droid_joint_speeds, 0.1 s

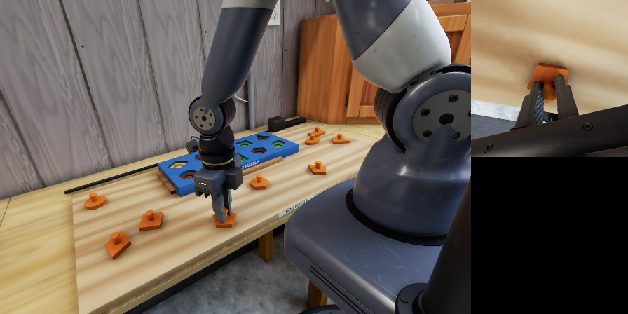R joints -39 39 116 0 25 10, 307 202 41, 0 0 -100, 49 -87 0, 17. Torso joints 474. Base. Camera -75 392 372, 78 -47 -42, -54 -84 -6

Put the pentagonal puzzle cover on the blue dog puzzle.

[0.01, -0.07, 0.01, 0.01, 0.06, -0.02, 0.87, 0.000, 0.000, 0.000, 0.00]
